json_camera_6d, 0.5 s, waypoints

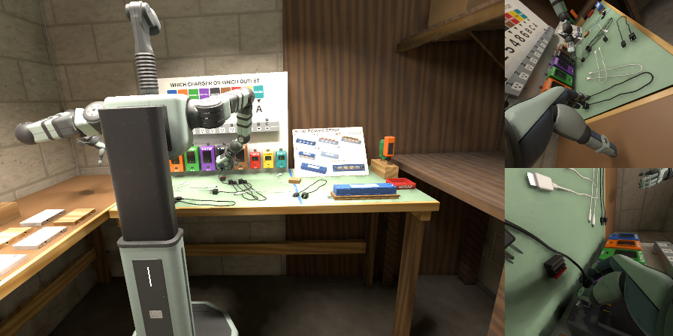R -173 4 1514, 6 64 77, -100 3 5, 6, tips 13 29 104, 20 47 105, 5 47 105, -8 33 55. L -728 -27 1309, 5 96 26, -92 15 -36, 81, tips 13 10 103, 18 -89 104, 3 -90 105, -11 -90 102. Base. Camera 447, -5 -97 -25
{"right": {"position": [-0.173, 0.004, 1.514], "rotation": [-0.008, 0.771, -0.637, -0.998, 0.030, 0.050], "gripper": 0.006, "thumb": [0.013, 0.029, 0.104], "index": [0.020, 0.047, 0.105], "middle": [0.005, 0.047, 0.105], "ring": [-0.008, 0.033, 0.055]}, "left": {"position": [-0.728, -0.027, 1.309], "rotation": [0.385, 0.218, -0.897, -0.921, 0.148, -0.359], "gripper": 0.081, "thumb": [0.013, 0.010, 0.103], "index": [0.018, -0.089, 0.104], "middle": [0.003, -0.090, 0.105], "ring": [-0.011, -0.090, 0.102]}, "base": [0.000, 0.000, 0.000]}

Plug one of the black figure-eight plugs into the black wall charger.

{"right": {"position": [-0.172, -0.002, 1.529], "rotation": [-0.009, 0.773, -0.634, -0.998, 0.030, 0.051], "gripper": 0.000, "thumb": [0.013, 0.033, 0.103], "index": [0.019, 0.038, 0.104], "middle": [0.005, 0.044, 0.104], "ring": [-0.008, 0.033, 0.055]}, "left": {"position": [-0.728, -0.027, 1.309], "rotation": [0.385, 0.218, -0.897, -0.921, 0.148, -0.359], "gripper": 0.081, "thumb": [0.013, 0.010, 0.103], "index": [0.018, -0.089, 0.104], "middle": [0.003, -0.089, 0.105], "ring": [-0.011, -0.090, 0.102]}, "base": [0.000, -0.001, 0.000]}
